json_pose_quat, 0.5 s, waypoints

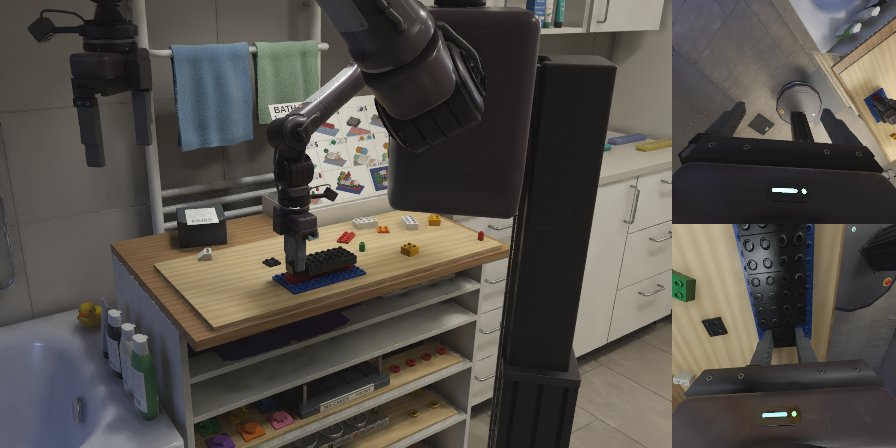R 373 -271 62, 0 0 -100, -72 69 0, 30. L 470 209 424, 0 0 -100, 0 -100 0, 110. Base. Camera 29 937 618, 19 -92 -35, -98 -21 1
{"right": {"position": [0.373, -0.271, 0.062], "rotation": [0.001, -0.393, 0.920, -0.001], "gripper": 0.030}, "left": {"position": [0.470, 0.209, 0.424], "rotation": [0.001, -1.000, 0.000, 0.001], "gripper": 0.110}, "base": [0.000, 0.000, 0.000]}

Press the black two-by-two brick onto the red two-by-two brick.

{"right": {"position": [0.374, -0.269, 0.061], "rotation": [-0.001, -0.393, 0.920, -0.001], "gripper": 0.000}}
